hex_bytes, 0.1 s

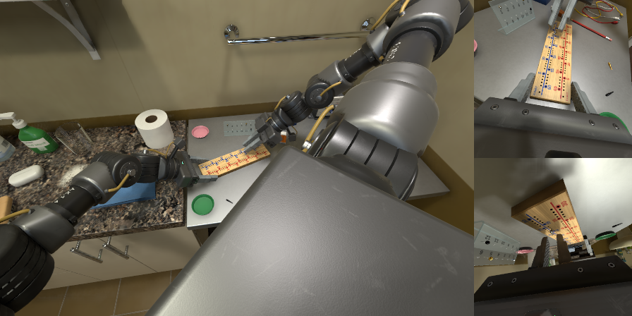R 36 525 473, -69 71 -13, 19 0 -98, 16. L -94 548 390, 74 56 37, 45 0 -89, 70. Camera 566, 0 78 62, 100 0 0

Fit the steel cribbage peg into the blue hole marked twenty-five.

817802818800800800DDE80080080080080080074C
